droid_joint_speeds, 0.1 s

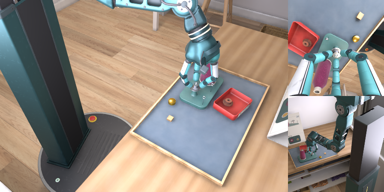R joints -6 3 83 -21 -51 -146, 459 8 845, 0 1 -100, -94 35 0, 22, tips 0 -20 152, 19 11 153, -15 8 153. Torso joints 831. Base. Camera 473 -587 1368, -21 67 -72, 96 29 -1

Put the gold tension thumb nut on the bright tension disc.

[0.03, -0.09, 0.41, 0.10, -0.29, -0.18, 0.72, 0.000, -0.022, 0.000, 0.017, 0.007, 0.000, -0.028, 0.017, 0.000, 0.000, 0.000, 0.000, 0.00]
